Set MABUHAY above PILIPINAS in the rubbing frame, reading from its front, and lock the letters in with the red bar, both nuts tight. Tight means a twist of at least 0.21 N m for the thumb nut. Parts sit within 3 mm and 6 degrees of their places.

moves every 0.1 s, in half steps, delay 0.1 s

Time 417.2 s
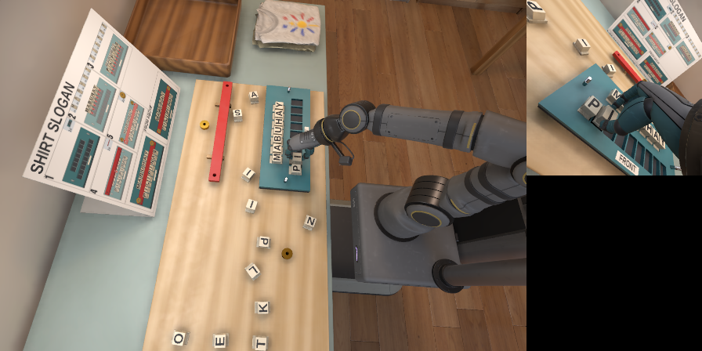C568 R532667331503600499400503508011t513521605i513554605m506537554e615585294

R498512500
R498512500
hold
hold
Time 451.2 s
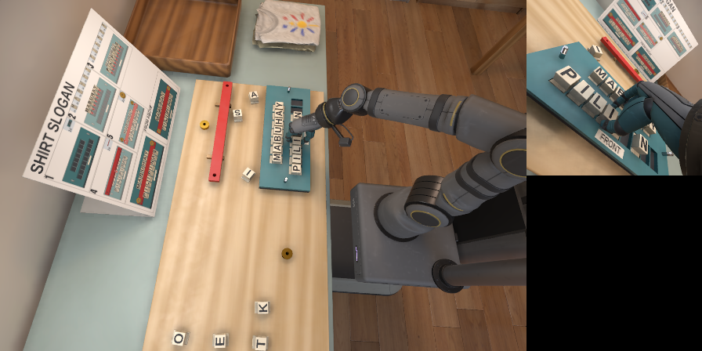C568 R533669345499600499400499509013t513522605i513557605m506537555e610585299

R500476502t500492500i500507500m500500502
R498462498t500492500i500507500m500500504
R485446490500490500500t500494500m500500505
R468442479500476500500i500503500m500500505
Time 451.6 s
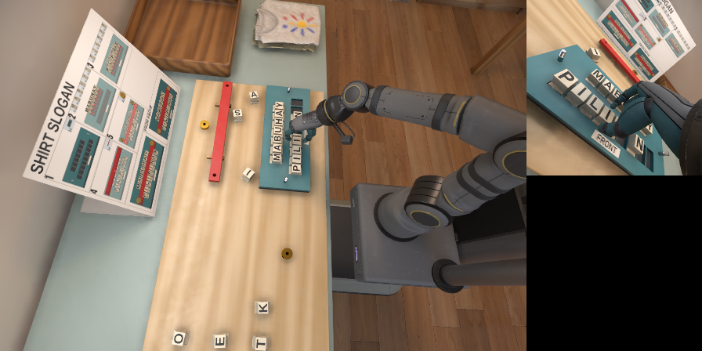C568 R533664345499600499400499509024t513514605i513564605m506537558e612585298

R444450464500454500500
R424464448500434498500
R398484431500414498500
R385498420500402500500m500500501
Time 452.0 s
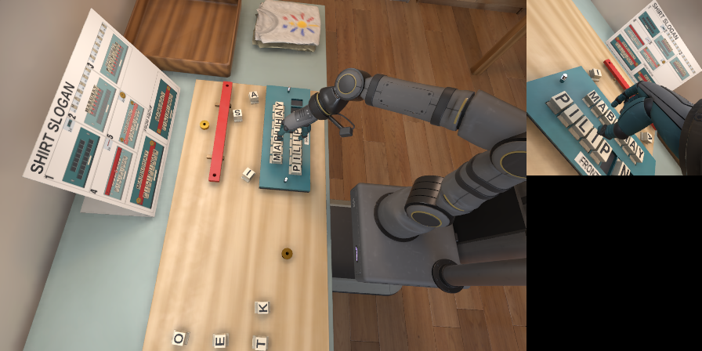C568 R525657340500600499401500485026t512513605i513566605m506537562e608585300

R385514422500404502500
R400524430500416502500
R424530448498436502500
R448532463498456502500
